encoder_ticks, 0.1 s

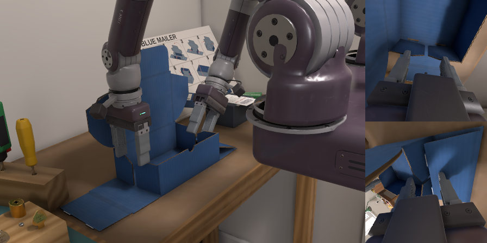R joints 8 37 50 71 60 45 -58, 450 -104 910, 2 61 -79, -4 -79 -61, 51. L joints -8 27 48 75 1 30 -85, 457 133 936, 0 -1 -100, -100 4 0, 64. Torso joints 804. Base. Camera -138 663 1300, 60 -72 -35, -78 -63 -5
2134,2474,2617,2856,2734,2555,1392,51,1961,2352,2596,2900,2057,2389,1078,64,804,0,0,2048

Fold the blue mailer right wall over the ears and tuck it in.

2140,2466,2612,2863,2724,2561,1400,51,1960,2365,2598,2893,2058,2387,1077,64,804,0,0,2048
